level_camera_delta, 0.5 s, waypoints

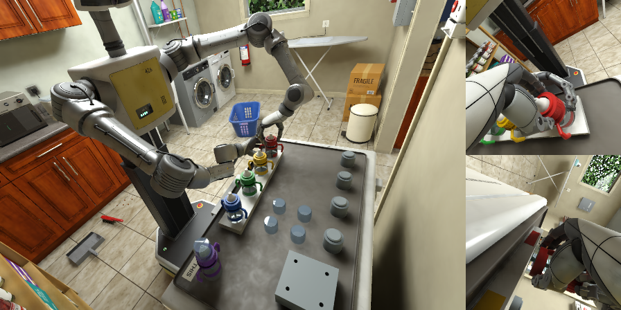R 81 607 801, 94 30 -17, 18 0 98, 50, tips 13 18 134, 25 84 135, 7 84 136, -11 84 131. L 90 536 797, -1 100 -1, 99 0 -16, 45, tips 14 -22 134, 25 -84 136, 7 -83 135, -12 -76 131. Base. Camera 658, -10 60 80, 99 16 0

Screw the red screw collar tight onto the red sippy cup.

R500500500500500500486t502535491i498480496m500489497r500495499 L500502498501631497485t503461487i498526494m500514497r500500500 B500500500
